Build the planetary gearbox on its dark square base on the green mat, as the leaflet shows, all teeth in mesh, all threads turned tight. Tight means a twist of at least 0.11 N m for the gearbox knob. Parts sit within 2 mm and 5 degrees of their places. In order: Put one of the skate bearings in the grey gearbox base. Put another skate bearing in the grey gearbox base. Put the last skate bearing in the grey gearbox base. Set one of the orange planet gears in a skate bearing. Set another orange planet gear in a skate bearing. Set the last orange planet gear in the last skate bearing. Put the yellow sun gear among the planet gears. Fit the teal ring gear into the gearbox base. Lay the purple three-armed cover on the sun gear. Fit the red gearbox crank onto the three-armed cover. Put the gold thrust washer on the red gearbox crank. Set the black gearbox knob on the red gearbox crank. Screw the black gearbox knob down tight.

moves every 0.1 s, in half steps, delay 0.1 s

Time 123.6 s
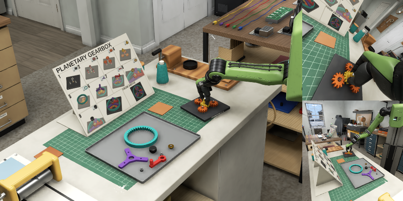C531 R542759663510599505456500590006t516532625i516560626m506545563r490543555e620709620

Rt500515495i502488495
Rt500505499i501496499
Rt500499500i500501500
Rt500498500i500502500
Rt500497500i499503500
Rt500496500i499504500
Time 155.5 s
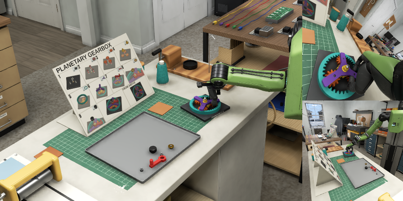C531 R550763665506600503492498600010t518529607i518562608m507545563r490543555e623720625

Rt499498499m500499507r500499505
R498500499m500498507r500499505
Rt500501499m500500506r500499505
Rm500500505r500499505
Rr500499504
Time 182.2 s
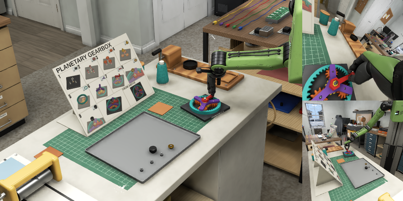C531 R551755673500600500500500600003t515538625i525556626m506557625r490540560e620691623

R505494494500504500500i498494498r500501498
R509496492t501510497m500497498r500501498
R509500492t501509497i498495498r500501499
Rm500497499
Rt500508497r500500501
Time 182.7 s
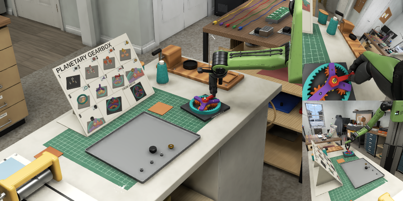C531 R552754672500600500502500600003t516538625i525556626m506556625r490542557e622691623

Rt500508498m500498499
Rr500500501
Rt500506499i499496499
Rt500502499i500499500m500499500
Rt500499500i500501500m500501500r500500499
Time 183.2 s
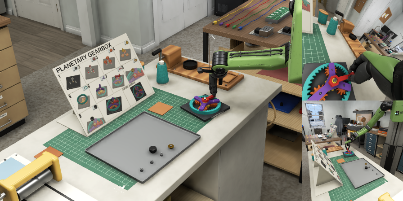C531 R552754672500600500502500600004t516538625i525557626m506556625r490542558e622691623

Rt500498500i500502500m500502500
Rt500497500i500503500m500504500
Rt500496499i500504499m500505500
Rt500491499i499509499m500509500r500499504
Ri499507499m500506500r500499505
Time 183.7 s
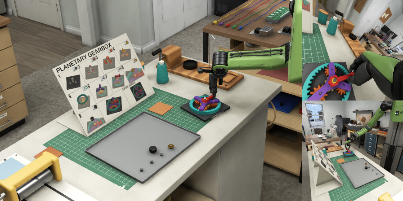C531 R552754672500600500502500600013t516534625i525561626m506561625r490542557e622691623

Rt499495500r500498506
Rr500499505
hold
Rr500500502
hold
Rr500500501
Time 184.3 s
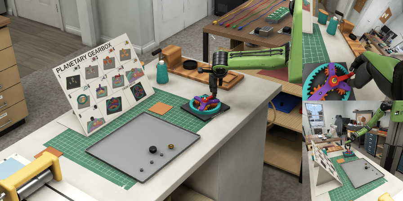C531 R552754672500600500502500600025t515527625i524567625m506566625r490540566e622691623

hold
R500498500
R501490498500506500500
R501482498500514500500
R498474499500524500500
R498466499500530500500
R500464500500534500500
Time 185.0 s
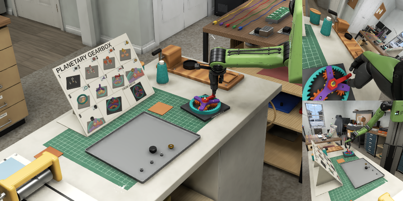C531 R552750671500600500515500599025t515527625i524567625m506566625r490540566e620691624

R500466500500532500500
R500480500500520500500
hold
hold
hold
Rt500499500i500502501
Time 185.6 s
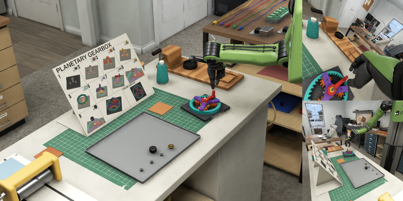C531 R552744671499600500534500594025t515527625i524567625m506566625r490540566e615690625

Rt500491502i499511503m499493496
Rt500477502i497525502m499481478
Rt500467499i495530499m499479462
Rt501470497i493527496m499486461
hold
Rt500492498i496507498m501499488
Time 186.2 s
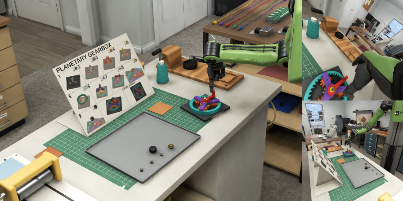C531 R552744671499600500533500594061t515496625i519599626m505544588r490540566e615690625

Rm501500493
hold
R496500495500492500500t500508501i499493501
R493500487500478500500t500511501i499488501
R489500481500470500500t500513501i500488501
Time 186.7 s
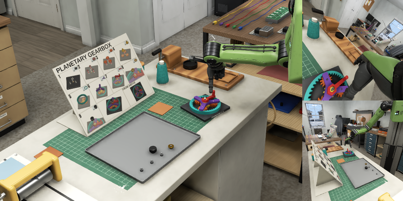C531 R552744671499600500531500595068t515490624i515602625m506543574r490540566e616691625

R487500480500468500500t500512500i500493499
R485502476500468500500t500512500i500492499
R482502474500466500500t500512500i500490500
R482502471500466500500t500512500i500489500
R482502468500468500500t500511500i500488500
